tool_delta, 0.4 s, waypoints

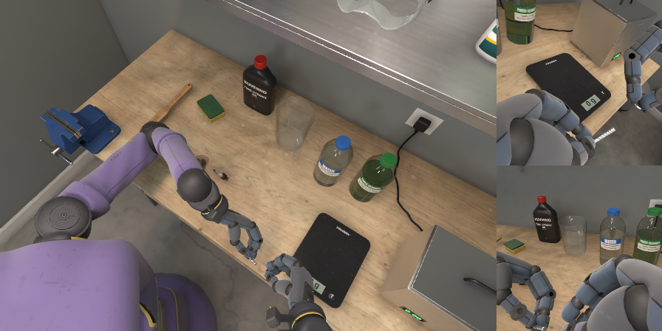R 46 669 85, -59 74 31, 54 9 83, 0, tips 17 32 106, 26 46 106, 7 46 107. L -19 712 131, 5 58 -81, -84 -42 -35, 0, tips 27 -47 100, 26 -62 109, 7 -62 109. Camera 891, -1 89 45, 100 1 0

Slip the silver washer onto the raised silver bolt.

R513500519486496502500t501509497i500494497m500497498 L500500500500500500501t501489493i500508498m500508498
